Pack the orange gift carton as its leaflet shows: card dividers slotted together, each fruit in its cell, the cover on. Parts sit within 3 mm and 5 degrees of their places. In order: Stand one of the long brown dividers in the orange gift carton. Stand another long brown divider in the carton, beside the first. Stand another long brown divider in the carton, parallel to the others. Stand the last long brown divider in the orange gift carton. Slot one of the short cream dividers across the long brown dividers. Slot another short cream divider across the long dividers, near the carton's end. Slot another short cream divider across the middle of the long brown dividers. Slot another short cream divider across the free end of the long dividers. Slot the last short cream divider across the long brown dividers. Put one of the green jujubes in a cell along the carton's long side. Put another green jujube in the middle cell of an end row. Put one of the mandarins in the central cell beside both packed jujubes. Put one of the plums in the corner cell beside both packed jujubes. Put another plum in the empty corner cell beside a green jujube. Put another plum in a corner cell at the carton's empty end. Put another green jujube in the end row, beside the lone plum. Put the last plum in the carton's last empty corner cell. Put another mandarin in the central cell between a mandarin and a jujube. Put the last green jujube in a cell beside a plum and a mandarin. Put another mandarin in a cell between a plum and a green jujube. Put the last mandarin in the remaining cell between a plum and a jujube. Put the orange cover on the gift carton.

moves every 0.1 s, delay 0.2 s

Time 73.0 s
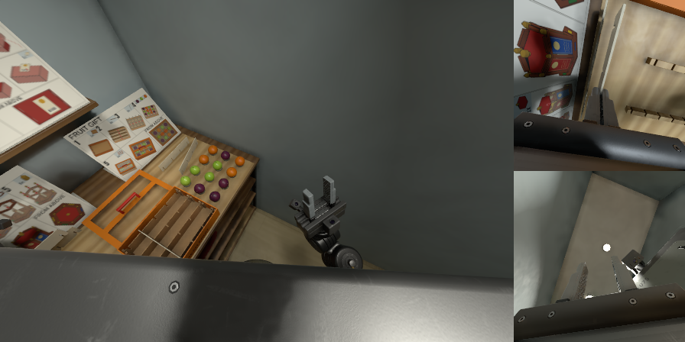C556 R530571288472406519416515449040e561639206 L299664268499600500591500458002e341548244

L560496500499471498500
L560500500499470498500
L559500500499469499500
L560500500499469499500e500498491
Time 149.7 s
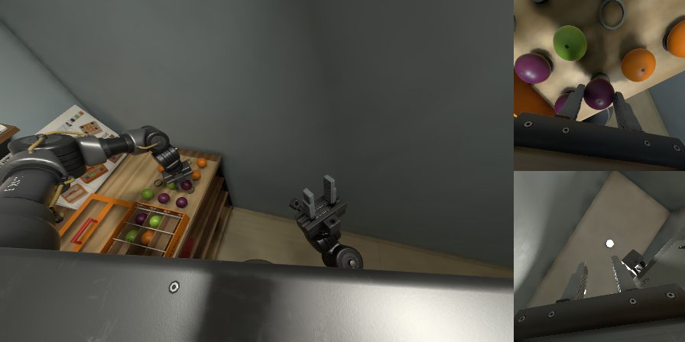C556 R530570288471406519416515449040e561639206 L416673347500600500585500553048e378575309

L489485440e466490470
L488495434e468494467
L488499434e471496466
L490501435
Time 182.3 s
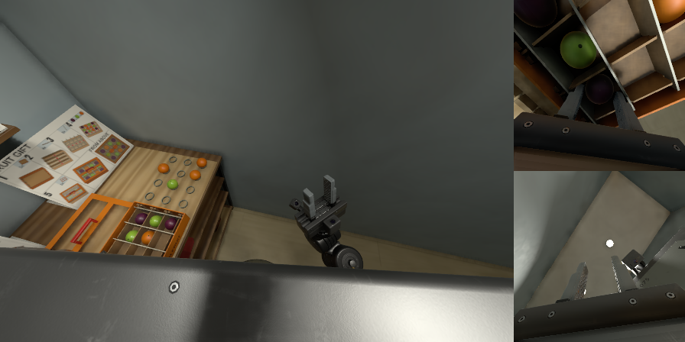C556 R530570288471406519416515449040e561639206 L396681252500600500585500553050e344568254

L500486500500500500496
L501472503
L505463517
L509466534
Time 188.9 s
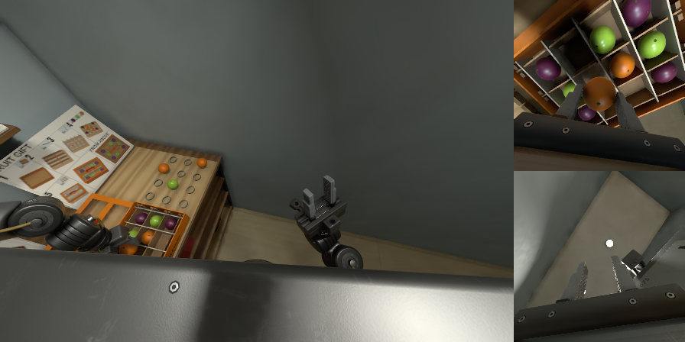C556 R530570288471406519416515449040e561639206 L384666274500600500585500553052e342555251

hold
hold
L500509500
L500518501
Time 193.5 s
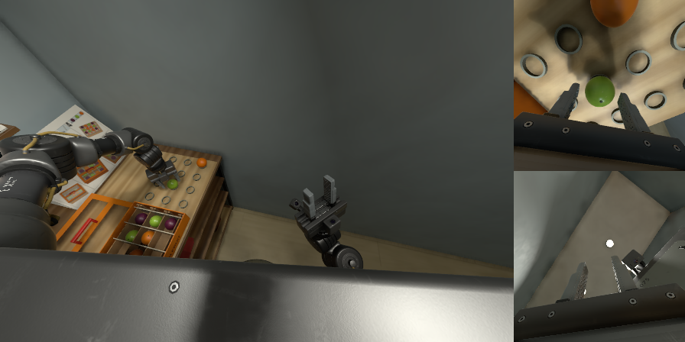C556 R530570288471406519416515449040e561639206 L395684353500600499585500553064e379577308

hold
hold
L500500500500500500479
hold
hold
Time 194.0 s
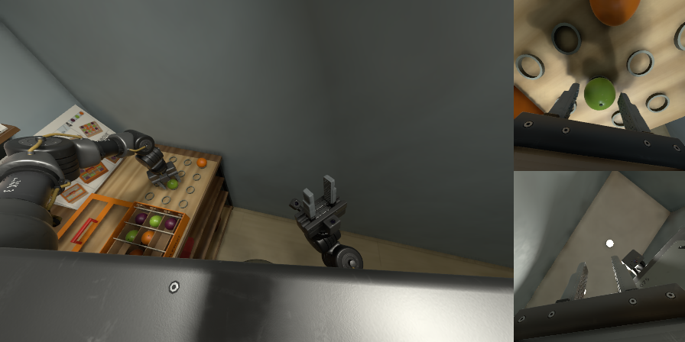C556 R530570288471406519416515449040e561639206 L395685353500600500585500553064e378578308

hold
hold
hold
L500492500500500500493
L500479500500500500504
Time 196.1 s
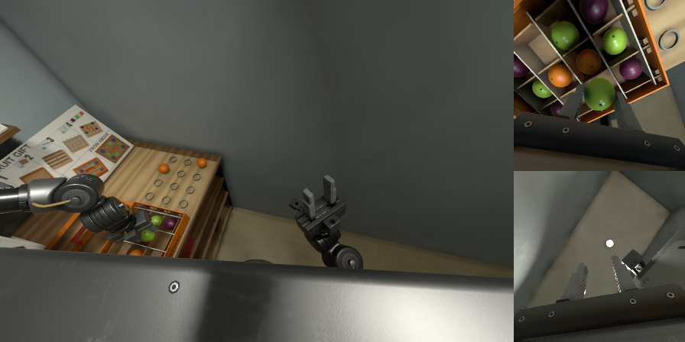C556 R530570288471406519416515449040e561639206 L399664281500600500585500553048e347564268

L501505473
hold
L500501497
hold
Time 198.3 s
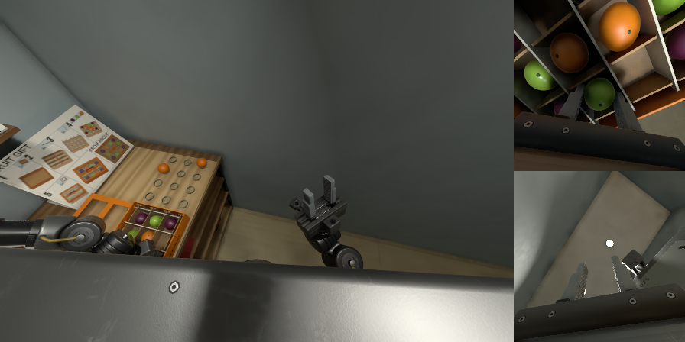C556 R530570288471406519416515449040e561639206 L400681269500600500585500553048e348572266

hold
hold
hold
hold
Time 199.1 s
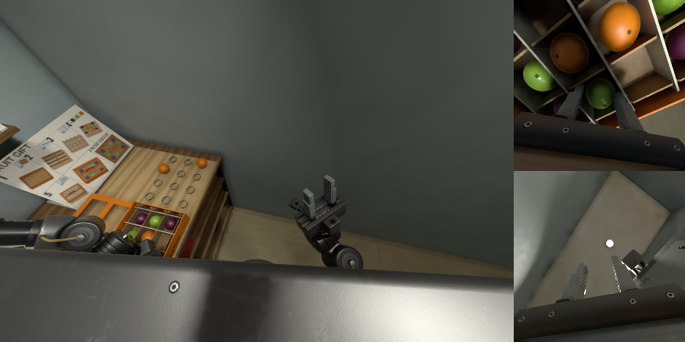C556 R530570288471406519416515449040e561639206 L400680269500600500585500553051e348571265

L493466535501500501500
L489476553503500502500
L487489563504500503500
L486497568504500503500
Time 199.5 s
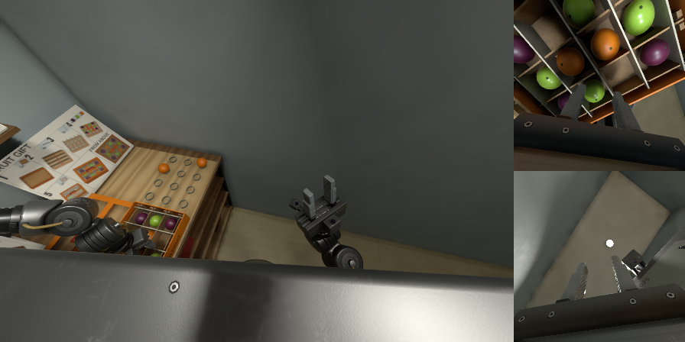C556 R530570288472406519416515449040e561639206 L397667284499600503585500553045e346564266

L486500569504500503500e510499528
L486500569504500503500e512498530
L486499567505500503500
L486499568505500503500
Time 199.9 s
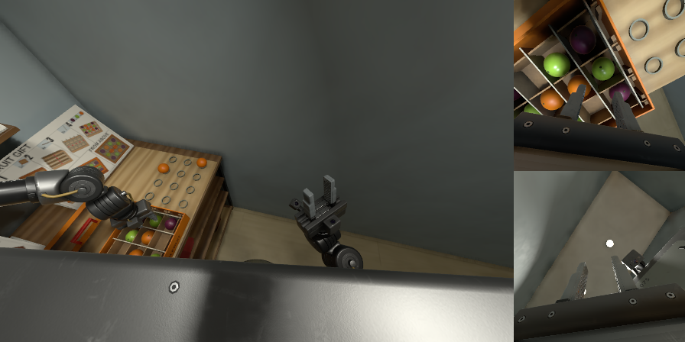C556 R530570288471406519416515449040e561639206 L392667307496600507585500553045e350564276

L486500568505500503500
L486500568505500504500
L486499567505500504500
L487499567505500503500e522501532
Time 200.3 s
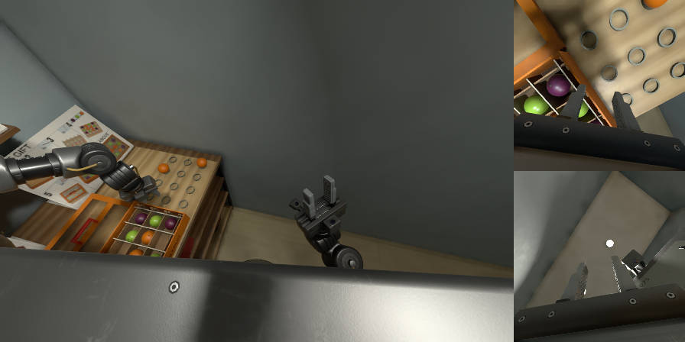C556 R530570288471406519416515449040e561639206 L387667333492599513585500553045e356565287

L487500567505500503500
L486502568505500503500
L487505564504500503500
L490509550503500502500
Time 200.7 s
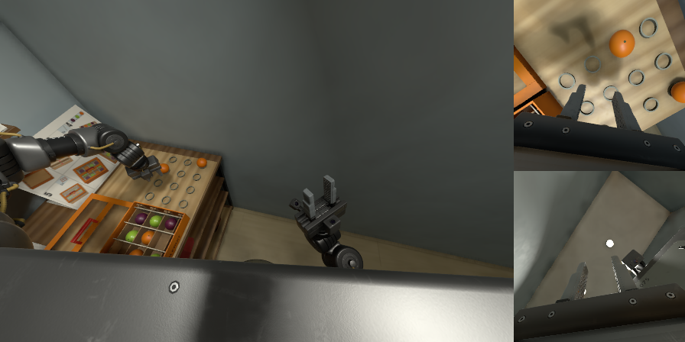C556 R530570288471406519416515449040e561639206 L382667359488597519585500553045e366567300

L493513534
L496511516
hold
hold
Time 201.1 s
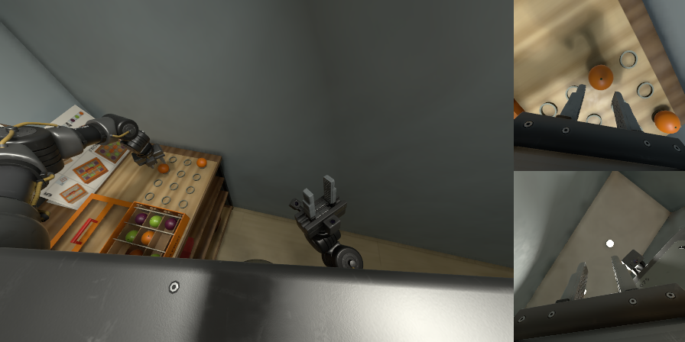C556 R530570288472406519416515449040e561639206 L378671374487597521585500553045e376571308

hold
hold
L499510502500500500523
L497520504
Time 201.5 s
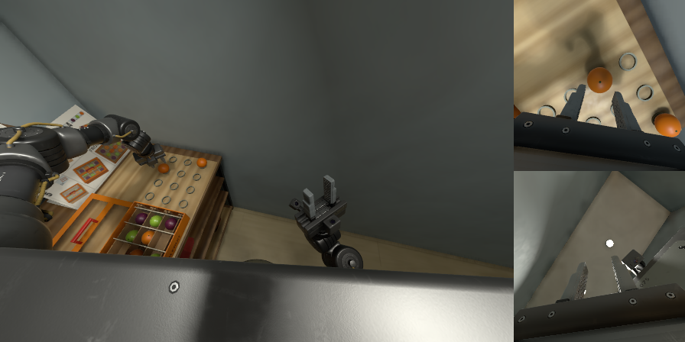C556 R530570288471406519416515449040e561639206 L378671374486597521585500553045e376571309

L496527505
L497526505
L497524505
L498520504
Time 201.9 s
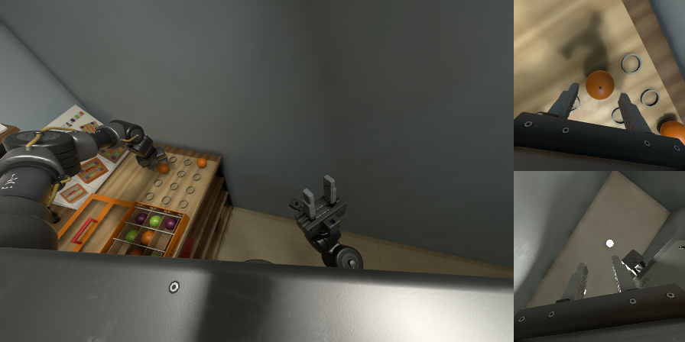C556 R530570288471406519416515449040e561639206 L377680376487597521585500553068e381577311

L499512503
hold
hold
hold
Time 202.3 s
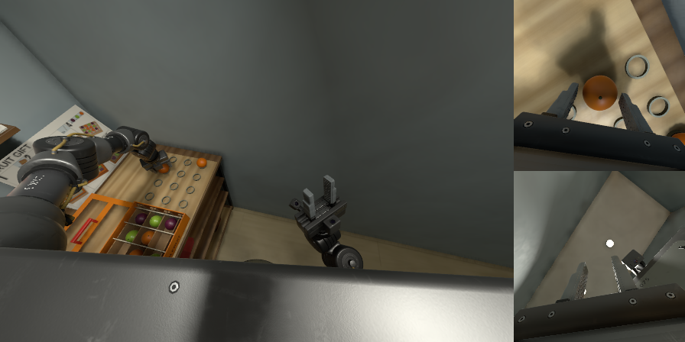C556 R530570288471406519416515449040e561639206 L377685377487597521585500553068e386581312

L499499500501500500477
hold
hold
hold
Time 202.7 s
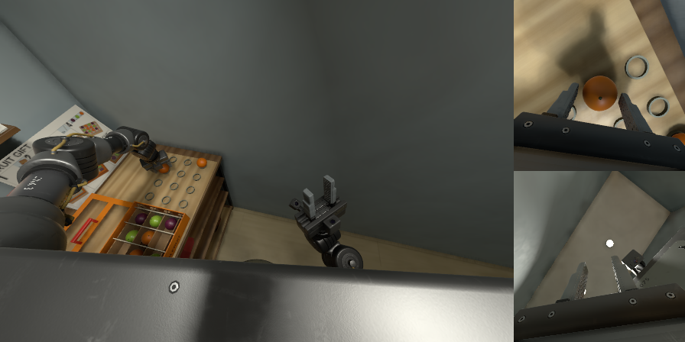C556 R530570288471406519416515449040e561639206 L376685377487597522585500553055e385581312

hold
hold
L501493500
L501480500500500500490
L499463496
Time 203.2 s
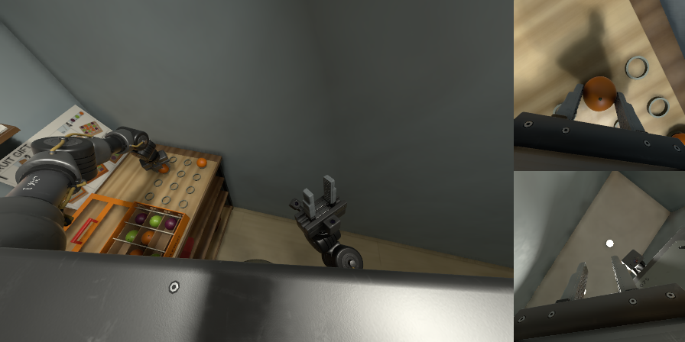C556 R530570288471406519416515449040e561639206 L376684377487597522585500553052e385581312

L498450489499500500500
L497453474
L496468455497500498500e458473468
L494485438496500497500e458480462
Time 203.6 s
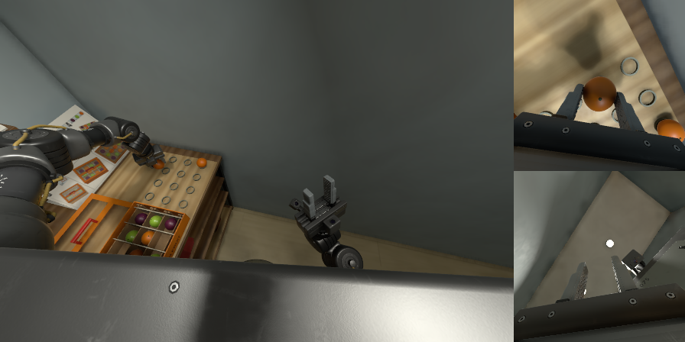C556 R530570288471406519416515449040e561639206 L376668373486597522585500553052e373569307

L493494432495500497500e461486457
L493499430494500497500e466492456
L494500430494500496500e470493456
L494501430494500496500e473491456
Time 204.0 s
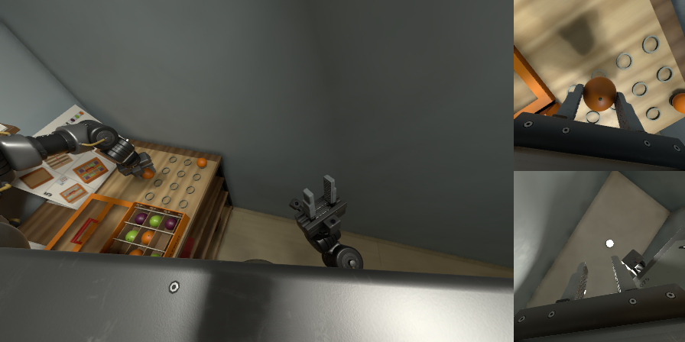C556 R530570288471406519416515449040e561639206 L374664346490598516585500553052e358564291

L494501430494500496500
L493500430494500497500
L493500430494500497500
L493500431495500497500
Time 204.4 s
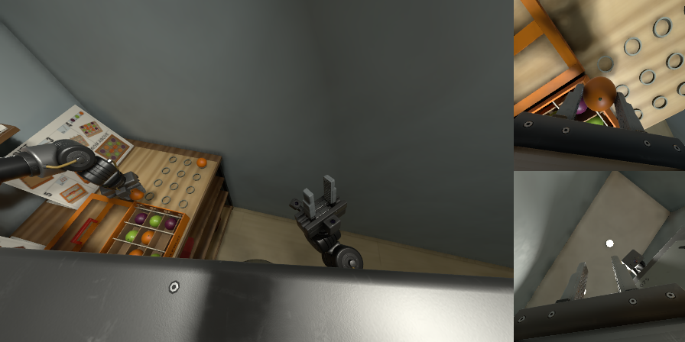C556 R530570288471406519416515449040e561639206 L371664319494599509585500553052e348560273

L494500431495500496500
L494500432495500496500
L494501433495500497500
L495503441
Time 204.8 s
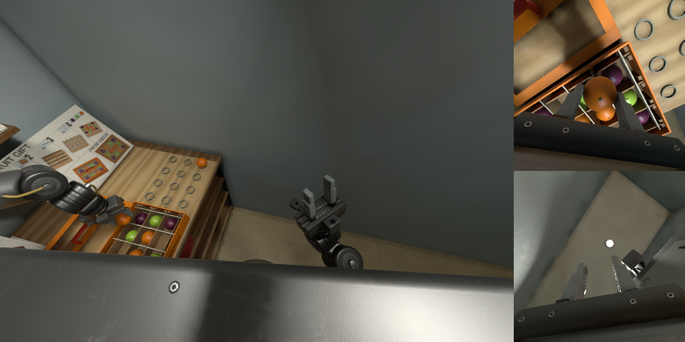C556 R530570288471406519416515449040e561639206 L368664293498600503585500553052e343555255

L496505454498500499500
L497505472
hold
L500501497
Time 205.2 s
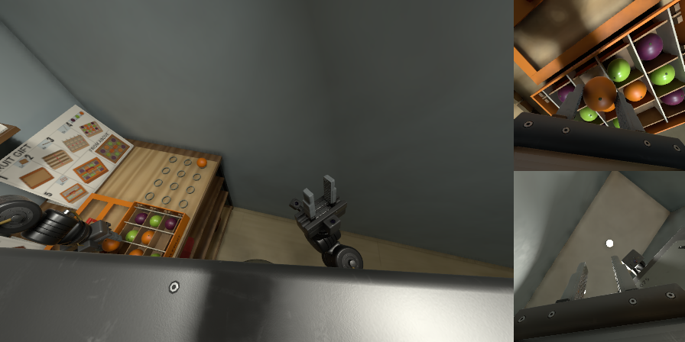C556 R530570288471406519416515449040e561639206 L367666278500600500585500553052e341551244

hold
hold
L500508499
L500516499499499500500
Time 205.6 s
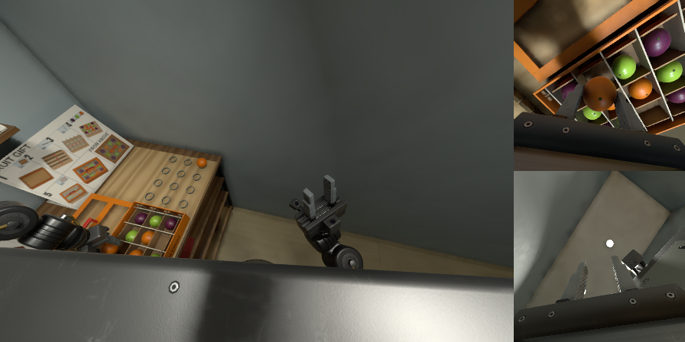C556 R530570288471406519416515449040e561639206 L367666277500600500585500553052e341551243

L500522499
L500522500
L499520500
L500516500
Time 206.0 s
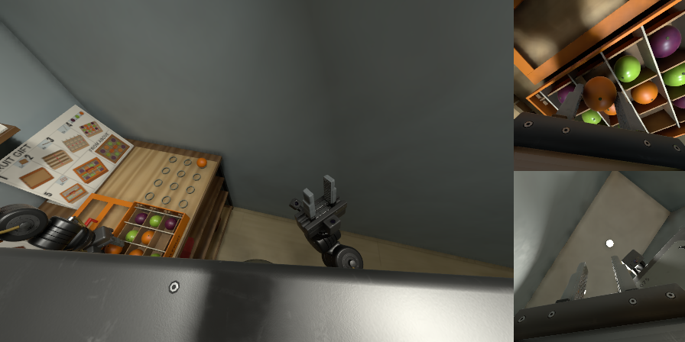C556 R530570288471406519416515449040e561639206 L367674276500600499585501553052e342554248

L500509499
hold
hold
hold
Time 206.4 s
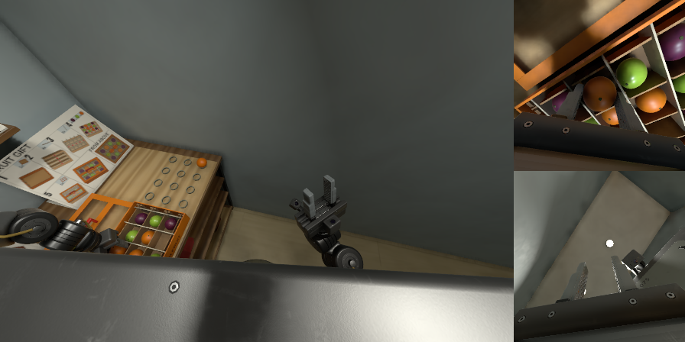C556 R530570288471406519416515449040e561639206 L367678276500600499585501553052e342557251

L501500500500500500510
L501500500500500500503
L501492501
L501478501
L507469512501500500500
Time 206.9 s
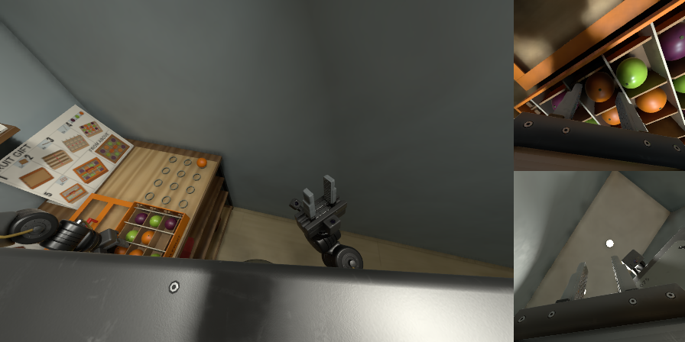C556 R530570288471406519416515449040e561639206 L367678276500600499585501553055e342557251

L518471530
L528480548502500501500
L532490558503500502500e509514547
L533497561503500503500e514515557
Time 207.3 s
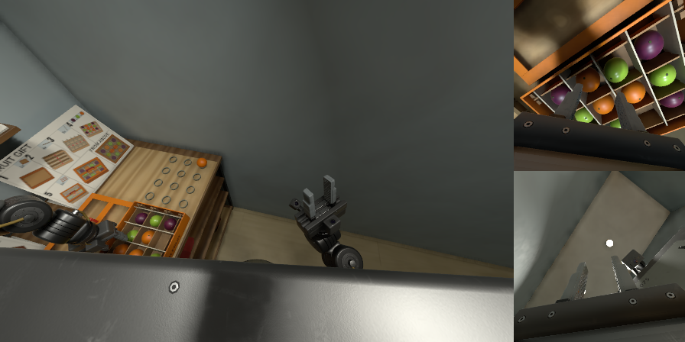C556 R530570288472406519416515449040e561639207 L374667289499600502584500554055e342555253

L533499562504500503500e519516559
L535500559504500503500
L535500558504500502500
L535499560504501502500
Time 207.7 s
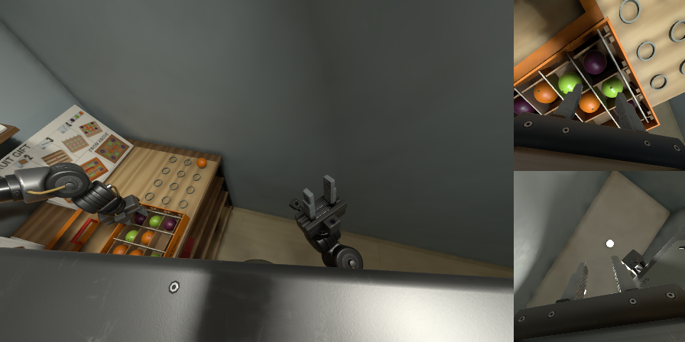C556 R530570288471406519416515449040e561639206 L385666309496600506584500554055e349561274

L534500561504500503500
L535500561504500503500e537508552
L535500560504500503500e540505550
L534499559504500503500
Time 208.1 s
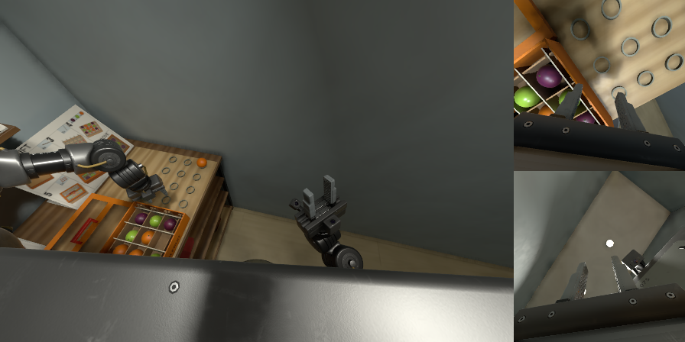C556 R530570288471406519416515449040e561639206 L399666333493599511585500553055e361566294

L534499560505500503500
L534499559505500503500
L534500559505500502500
L534501559504500502500
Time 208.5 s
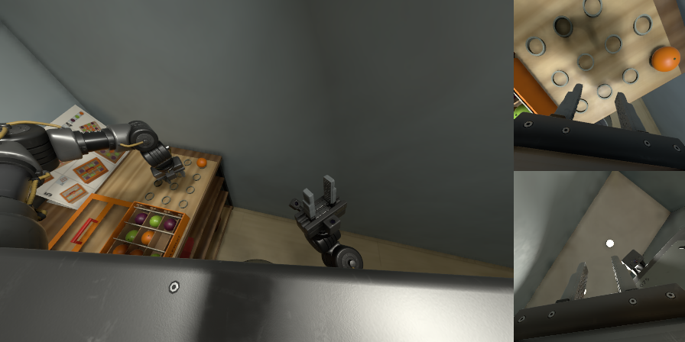C556 R530570288472406519416515449040e561639206 L412666356489598516585501553055e378568311

L533502558504500502500
L529506551
L522512537
L512513521501501501500
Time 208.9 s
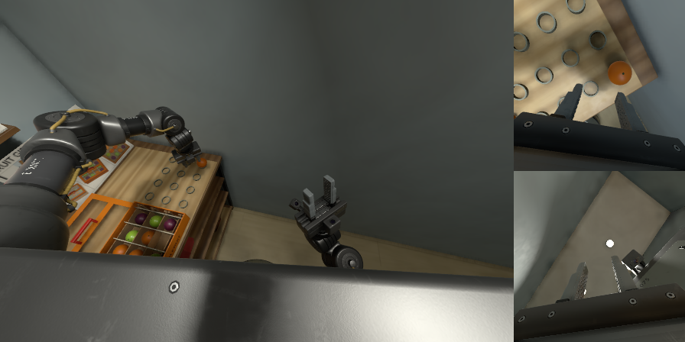C556 R530570288472406519416515449040e561639206 L424667378487597520584500554055e399571323

L504508509
hold
hold
hold
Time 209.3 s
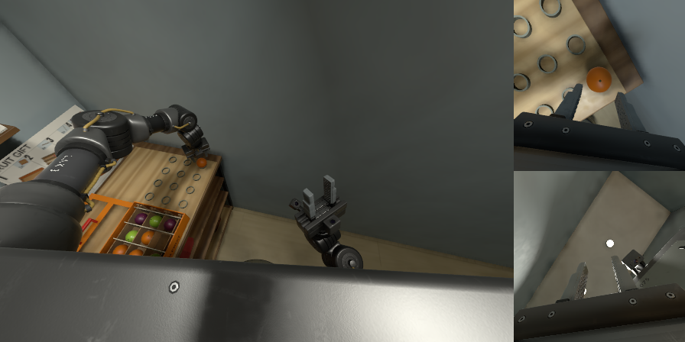C556 R530570288471406519416515449040e561639206 L428671384486597521585500553055e407574325

L498510501500499500513
L496520504
L495527505500500500500
L495526506
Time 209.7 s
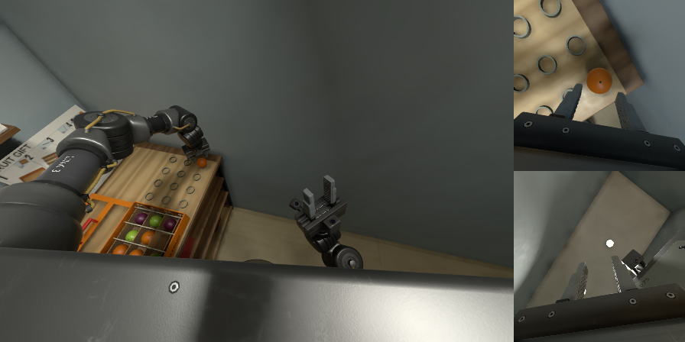C556 R530570288471406519416515449040e561639206 L427674384486597521584501554068e408576325

L497524505
L497519504501500500500
L499511502
hold
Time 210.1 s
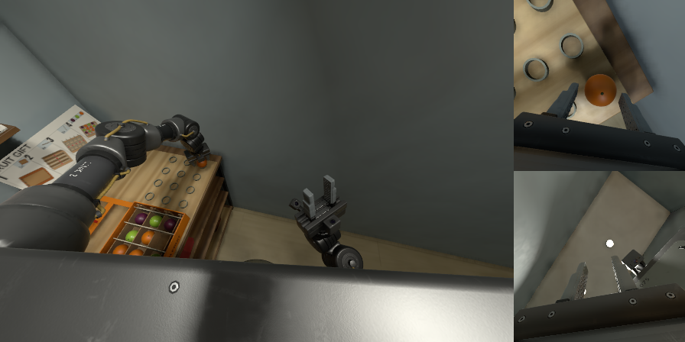C556 R530570288471406519416515449040e561639206 L425684387486597521585500553068e415583324

hold
hold
L500500500500500500477
hold
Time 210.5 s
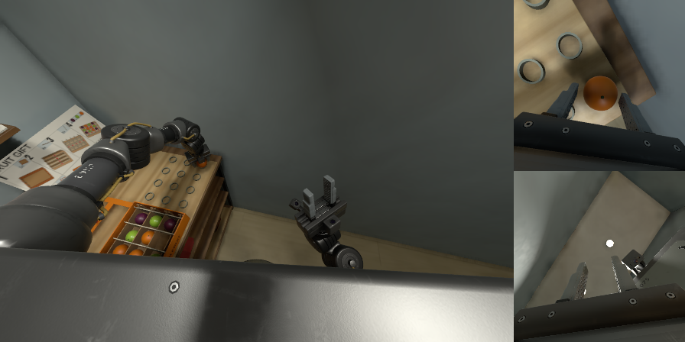C556 R530570288471406519416515449040e561639206 L425685387486597522585500553068e415583324

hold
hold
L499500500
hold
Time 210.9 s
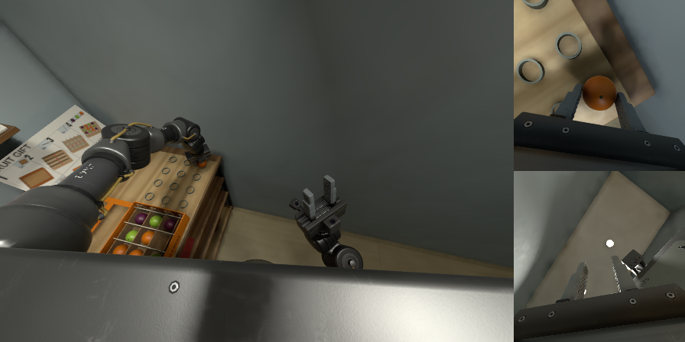C556 R530570288472406519416515449040e561639206 L425685387487597522585500553053e415583324

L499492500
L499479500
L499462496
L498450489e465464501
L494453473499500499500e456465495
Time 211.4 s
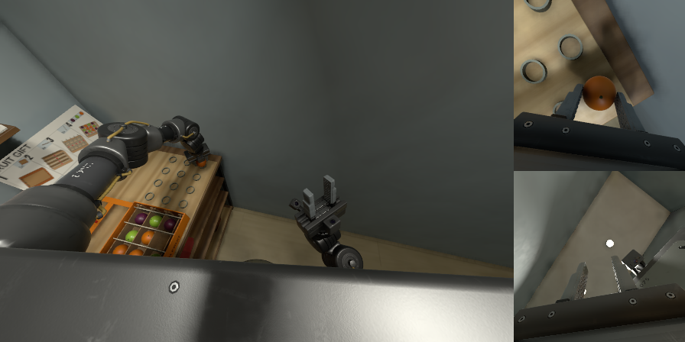C556 R530570288471406519416515449040e561639206 L425680386486597522585500553054e410578325

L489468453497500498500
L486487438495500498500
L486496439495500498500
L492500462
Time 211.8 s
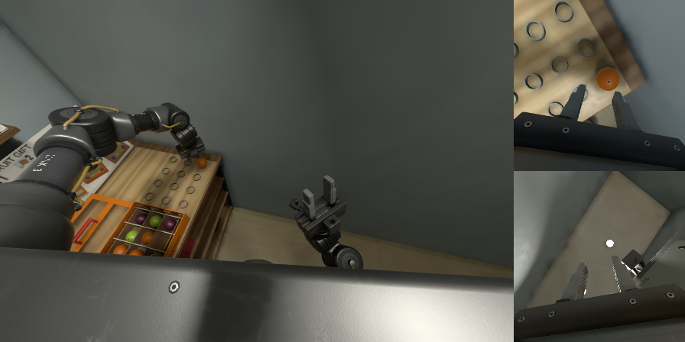C556 R530570288471406519416515449040e561639206 L422665374487597520585500553045e391569320

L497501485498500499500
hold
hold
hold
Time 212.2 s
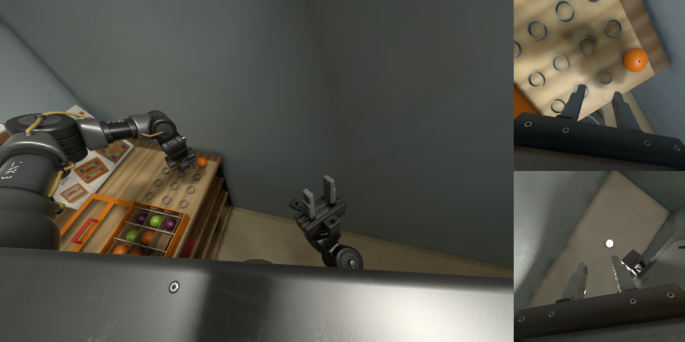C556 R530570288471406519416515449040e561639206 L420664362489598517585500553045e385569316

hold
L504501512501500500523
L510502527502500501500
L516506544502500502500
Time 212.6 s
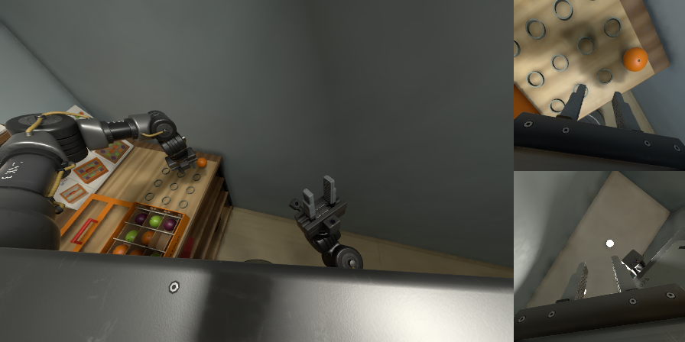C556 R530570288471406519416515449040e561639206 L420664362489598517585500553045e386569317

L519509551503500502500
L516513543503500502500
L510515530
L504511514
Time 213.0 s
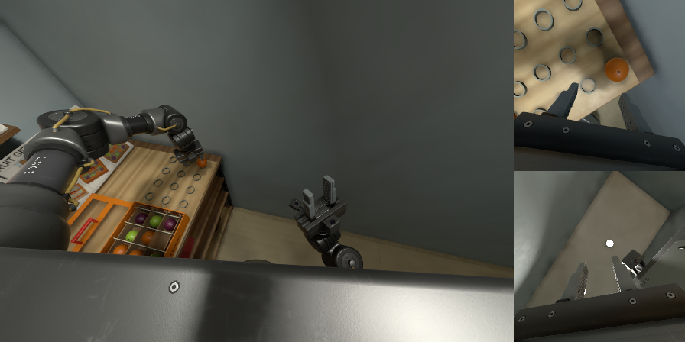C556 R530570288472406519416515449040e561639206 L426667378488597520585500553068e401572324

L501505505
hold
hold
hold
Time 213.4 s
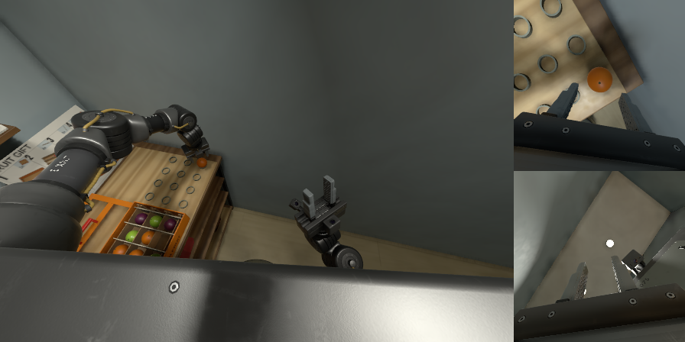C556 R530570288471406519416515449040e561639206 L428671384487597521585500553068e407574325

L499510502
L497520505501500500500
L496528506
L496527507
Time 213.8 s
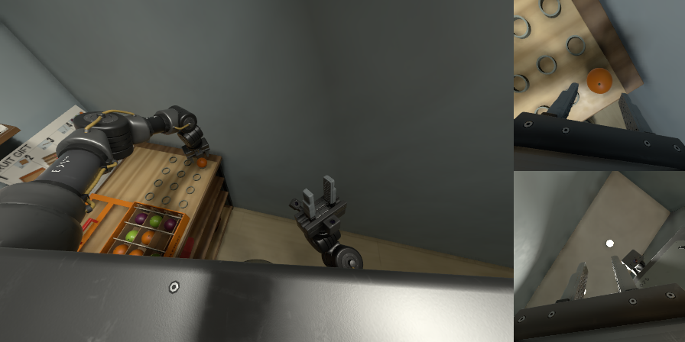C556 R530570288471406519416515449040e561639206 L427674385487597521585500553068e408576325

L497525505
L497520504
L498512503
hold
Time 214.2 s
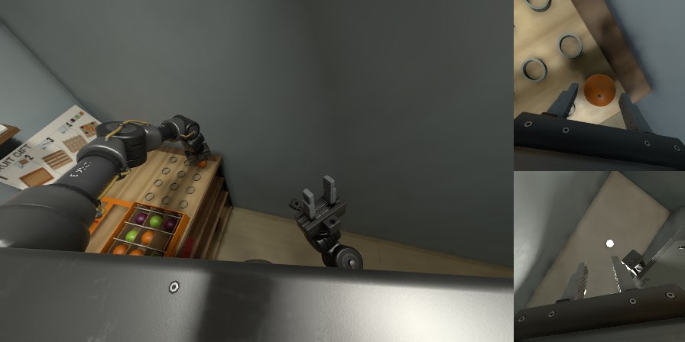C556 R530570288471406519416515449040e561639206 L426684387487597522585500553068e415583324

hold
L500500500
hold
L500500500500500501477
hold
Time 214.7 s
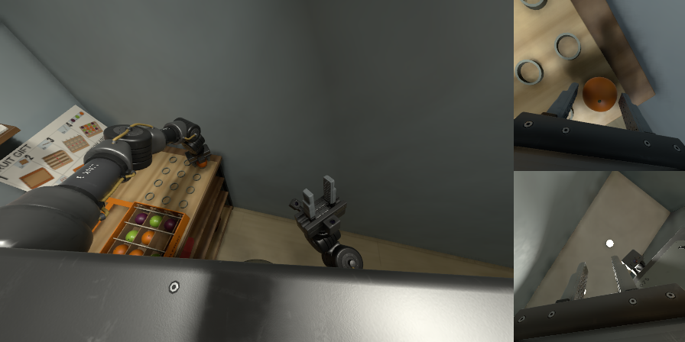C556 R530570288471406519416515449040e561639206 L426685387487597522585500553068e416584324

L500499500500500500500
hold
hold
hold
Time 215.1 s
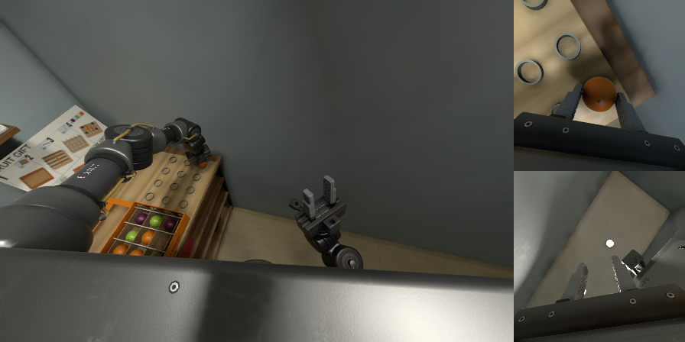C556 R530570288471406519416515449040e561639206 L425685387486597522585500553053e416584324

L500492500
L500478500
L500462496
L498450489
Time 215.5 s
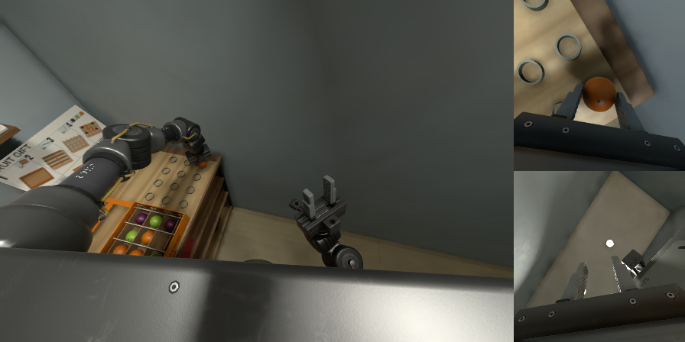C556 R530570288471406519416515449040e561639206 L425682387486597522585500553053e414582324

L494453473498500499500e456466495
L489467454497500498500
L486485437495500498500
L485495431495500497500
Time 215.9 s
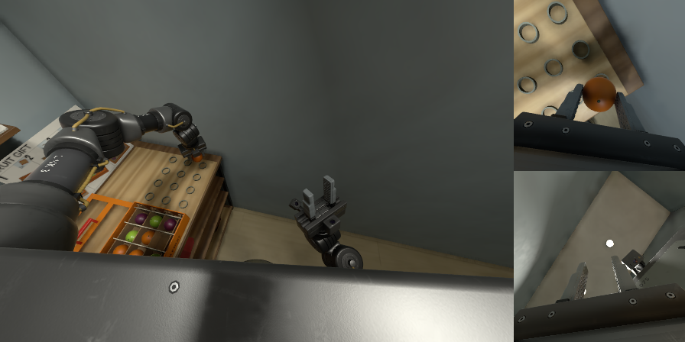C556 R530571288471406519416515449040e561639206 L424666378487597521585500553053e397570323

L485500430494500497500
L485501430494500497500
L485501431494500497500e463498471
L485501430494500497500e464497469
